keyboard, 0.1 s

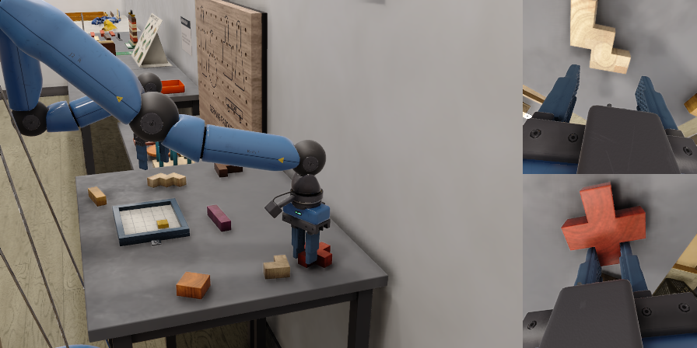R 94 626 1126, 0 100 0, 71 0 -70, 26. L -314 582 1599, 0 100 0, -64 0 -77, 69. Base. Camera 653, 0 36 93, 100 0 0

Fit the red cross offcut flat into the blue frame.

R> r1 x26
